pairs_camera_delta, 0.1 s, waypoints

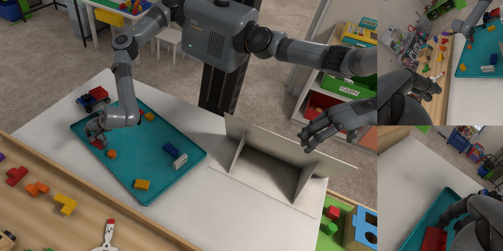R -362 60 1036, -8 68 73, -77 -51 39, 37, tips 14 10 123, 27 82 125, 6 44 71, -13 40 63. L 334 31 623, -8 68 73, 100 3 8, 96, tips 17 13 122, 29 -106 123, 6 -107 125, -18 -107 121. Base. Camera 1607, 8 -68 -72

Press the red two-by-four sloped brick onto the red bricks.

R: grip=-14 thumb thumb_x=+6 thumb_y=+29 thumb_z=-4 index index_x=-2 index_y=-28 index_z=-6 middle middle_x=+0 middle_y=+0 middle_z=-3 ring ring_x=+0 ring_y=+0 ring_z=-2 | L: position x=+0 y=+0 z=+0 rotation rx=+0.0 ry=+0.2 rz=-0.2 | base forward=+0 left=+0 turn_left=-0.1
